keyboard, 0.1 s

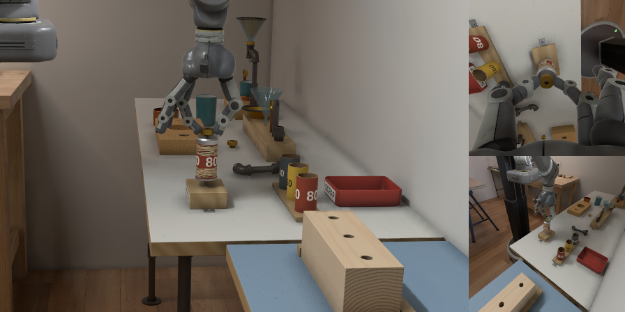R -47 336 1648, 0 100 0, -99 0 12, 24, tips 0 -25 175, 30 94 176, 0 22 178, -30 94 176. Camera 1330, 1 24 97, 100 -3 0

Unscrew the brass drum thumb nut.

> x15 thumb 0 -5 2 middle 0 9 3
